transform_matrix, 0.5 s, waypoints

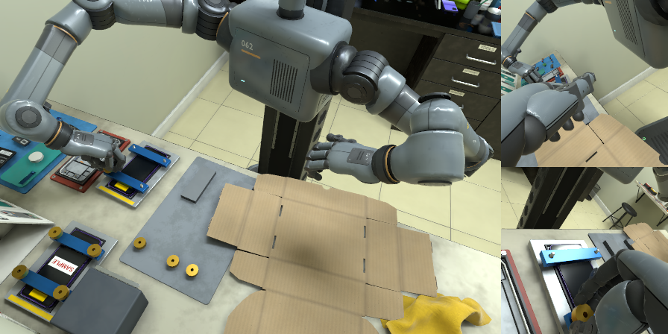R 519 -224 872, -2 0 -100, -72 69 1, 17, tips 16 30 123, 25 62 124, 6 64 124, -14 42 56. L 297 287 1003, -20 -11 -97, -12 99 -9, 0, tips 67 -95 79, 27 -81 105, 6 -85 111, -16 -79 106. Camera 755 350 1516, -55 -33 -77, -57 82 5
right matrix: -0.692 -0.722 -0.018 0.519 -0.722 0.692 -0.004 -0.224 0.015 0.010 -1.000 0.872; gripper: 0.017; thumb: 0.016 0.030 0.123; index: 0.025 0.062 0.124; middle: 0.006 0.064 0.124; ring: -0.014 0.042 0.056
left matrix: -0.973 -0.115 -0.200 0.297 -0.094 0.989 -0.113 0.287 0.211 -0.092 -0.973 1.003; gripper: 0.000; thumb: 0.067 -0.095 0.079; index: 0.027 -0.081 0.105; middle: 0.006 -0.085 0.111; ring: -0.016 -0.079 0.106

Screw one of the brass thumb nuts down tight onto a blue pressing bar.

right matrix: -0.933 0.359 -0.014 0.519 0.359 0.933 -0.003 -0.222 0.012 -0.008 -1.000 0.872; gripper: 0.002; thumb: 0.019 0.045 0.119; index: 0.024 0.054 0.123; middle: 0.006 0.056 0.121; ring: -0.013 0.042 0.056
left matrix: -0.973 -0.115 -0.199 0.296 -0.094 0.989 -0.113 0.287 0.210 -0.091 -0.973 1.003; index: 0.028 -0.081 0.105; ring: -0.016 -0.079 0.105
